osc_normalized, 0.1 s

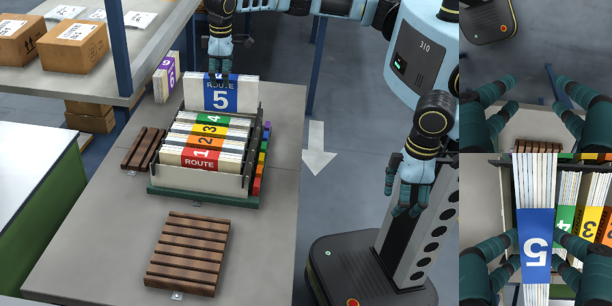R 592 -189 214, -2 0 -100, 33 94 -1, 31, tips 19 -23 130, 19 24 131, -19 24 131, -19 -23 130. L 310 343 181, 0 0 -100, 25 97 0, 43, tips 19 30 131, 19 -30 131, -19 -29 131, -19 30 132. Base. Camera 814 888 811, -18 -76 -62, -98 21 2

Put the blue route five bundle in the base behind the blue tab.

[0.000, 0.000, 0.000, 0.000, 0.000, 0.000, 0.72, 0.000, 0.000, 0.000, 0.000, 0.000, 0.000, 0.000, 0.000, 0.000, 0.000, 0.000, 0.000, 0.000, 0.000, 0.000, 0.000, 0.000, 0.000, 0.22, 0.000, 0.000, 0.000, 0.000, 0.000, 0.000, 0.000, 0.000, 0.000, 0.000, 0.000, 0.000, 0.000, 0.000, 0.000]
